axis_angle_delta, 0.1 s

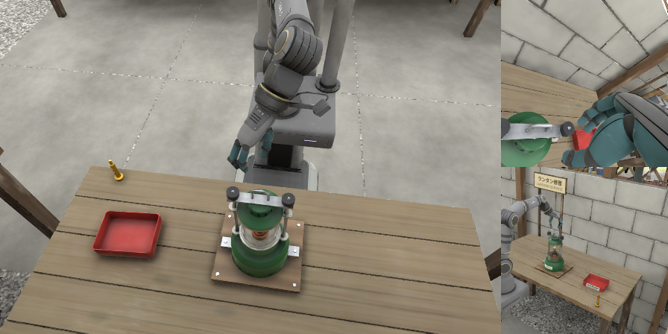R 516 -20 363, 0 0 -100, 74 -67 0, 36, tips 13 15 104, 18 63 106, 3 64 105. Base. Camera 907 44 868, -59 -11 -80, -15 99 -2

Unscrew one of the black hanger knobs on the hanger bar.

position: 0.8 -0.9 -0.5; rotation: 0.00 0.00 -1.00 11.5; gripper: 3.6; thumb: 0.0 0.0 0.0; index: 0.1 -0.1 0.0; middle: 0.0 0.0 0.0
base: 0.0 0.0 0.0
